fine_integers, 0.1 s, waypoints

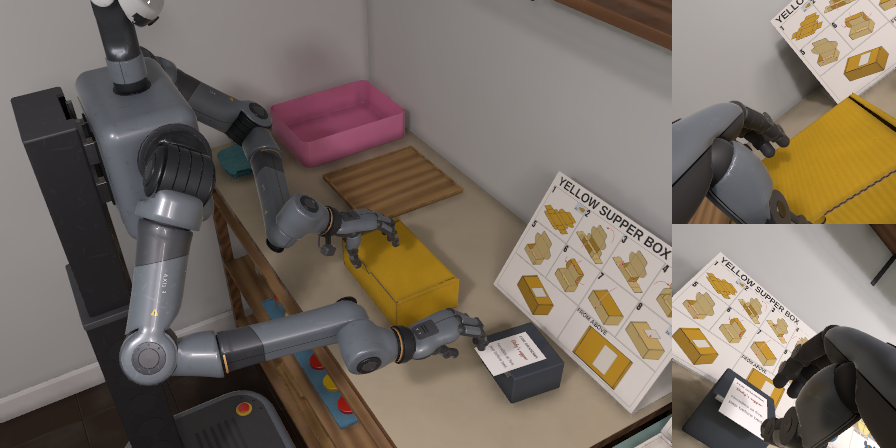R 450 -497 148, 61 -7 -79, 78 -10 62, 32, tips 17 22 124, 26 70 125, 6 70 125, -15 71 121. L 449 -166 133, 31 1 -95, -95 -1 -31, 78, tips 17 0 123, 28 -94 125, 6 -94 124, -17 -94 121. Base. Camera -108 -1217 1123, 32 73 -61, 89 -45 -6
44950,-49714,14823,19346,17107,5913,3156,1736,2243,12385,2565,7049,12517,560,7049,12464,-1476,7123,12056,44874,-16560,13334,-20580,20372,-3222,7773,1653,44,12336,2785,-9359,12472,560,-9399,12432,-1681,-9402,12129,0,0,0

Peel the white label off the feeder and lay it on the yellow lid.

45287,-49682,12939,18530,16394,6750,3122,1758,2201,12382,2537,7057,12515,560,7017,12461,-1450,7130,12052,44876,-16534,13303,-20583,20374,-3227,7777,1644,25,12336,2834,-9422,12470,560,-9488,12491,-1710,-9419,12128,17,-1,-11
